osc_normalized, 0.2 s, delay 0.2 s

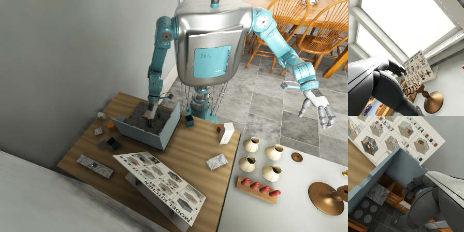R 362 -358 154, -1 7 -100, 81 -58 -5, 55, tips 15 11 125, 24 81 126, 7 81 126. L 546 359 303, 52 5 -85, -85 -8 -52, 96, tips 15 12 123, 21 -106 124, 4 -106 125. Base. Camera 863 -250 917, -57 0 -82, 9 99 -6

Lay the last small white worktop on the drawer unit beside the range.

[-0.114, -0.302, 0.169, 0.033, -0.106, -0.214, -0.13, 0.000, 0.000, 0.000, 0.000, 0.000, 0.000, 0.000, 0.000, 0.000, 0.000, 0.000, 0.000, 0.000, 0.000, 0.000, -1.00, 0.000, 0.000, 0.000, 0.000, 0.000, 0.000, 0.000, 0.000, 0.000, 0.000, 0.000, 0.000]
